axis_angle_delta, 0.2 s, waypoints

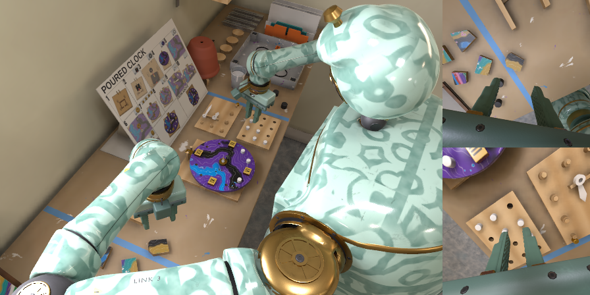R 394 -336 77, -1 0 -100, 99 -17 -1, 21. L 364 172 157, 1 0 -100, -56 -83 -1, 50. Base. Camera 79 463 867, 31 -59 -75, -84 -54 9

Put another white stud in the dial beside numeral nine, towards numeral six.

right position: 1.3 -3.4 -1.9; rotation: -0.59 -0.81 0.02 0.4
left position: 0.0 0.0 0.0
base: 0.0 0.0 0.0
